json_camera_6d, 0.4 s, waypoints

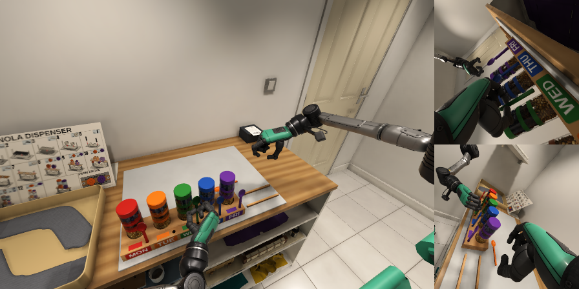R 169 51 635, -26 82 51, -96 -21 -16, 15, tips 17 26 106, 17 68 108, 7 44 75, -10 41 66, -21 39 60. L -68 202 558, -51 -49 71, -86 30 -41, 0, tips 17 -35 106, 19 -54 109, 7 -43 70, -9 -41 63, -21 -39 57. Base. Head -23 31. Camera 596, 1 -84 -54
{"right": {"position": [0.169, 0.051, 0.635], "rotation": [0.022, 0.535, -0.844, -0.964, -0.211, -0.159], "gripper": 0.015, "thumb": [0.017, 0.026, 0.106], "index": [0.017, 0.068, 0.108], "middle": [0.007, 0.044, 0.075], "ring": [-0.010, 0.041, 0.066], "little": [-0.021, 0.039, 0.060]}, "left": {"position": [-0.068, 0.202, 0.558], "rotation": [0.016, 0.821, 0.571, -0.861, 0.302, -0.409], "gripper": 0.000, "thumb": [0.017, -0.035, 0.106], "index": [0.019, -0.054, 0.109], "middle": [0.007, -0.043, 0.070], "ring": [-0.009, -0.041, 0.063], "little": [-0.021, -0.039, 0.057]}, "base": [0.000, 0.000, 0.000], "head": [-0.399, 0.547]}

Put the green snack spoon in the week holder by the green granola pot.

{"right": {"position": [0.169, 0.051, 0.635], "rotation": [0.022, 0.535, -0.844, -0.965, -0.211, -0.159], "gripper": 0.016, "thumb": [0.017, 0.026, 0.106], "index": [0.018, 0.069, 0.107], "middle": [0.007, 0.044, 0.074], "ring": [-0.010, 0.041, 0.066], "little": [-0.021, 0.039, 0.060]}, "left": {"position": [-0.068, 0.206, 0.560], "rotation": [0.026, 0.815, 0.580, -0.857, 0.316, -0.407], "gripper": 0.000, "thumb": [0.017, -0.036, 0.106], "index": [0.020, -0.052, 0.107], "middle": [0.007, -0.043, 0.070], "ring": [-0.010, -0.041, 0.063], "little": [-0.021, -0.039, 0.057]}, "base": [0.000, 0.000, 0.000], "head": [-0.399, 0.547]}
